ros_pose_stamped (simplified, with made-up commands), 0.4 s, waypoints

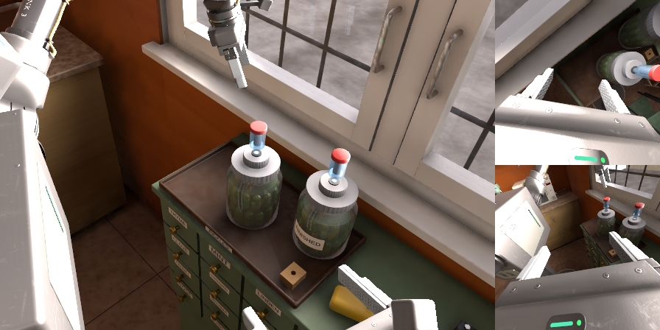R 379 -224 384, -7 94 -32, 100 7 0, 110. L 557 366 290, 27 -15 -95, -46 -89 0, 85. Camera 214 -415 803, 31 66 -69, 92 -39 5
right_pose: {position: {x: 0.3792, y: -0.2243, z: 0.3835}, orientation: {x: -0.554, y: -0.596, z: -0.397, w: 0.426}}
right_gripper: {position: 0.1100}
left_pose: {position: {x: 0.5567, y: 0.3663, z: 0.2902}, orientation: {x: 0.959, y: -0.235, z: 0.153, w: 0.040}}
left_gripper: {position: 0.0852}

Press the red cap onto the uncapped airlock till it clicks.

right_pose: {position: {x: 0.3793, y: -0.2263, z: 0.3832}, orientation: {x: -0.553, y: -0.595, z: -0.397, w: 0.426}}
left_pose: {position: {x: 0.5581, y: 0.3713, z: 0.2908}, orientation: {x: 0.958, y: -0.237, z: 0.158, w: 0.040}}
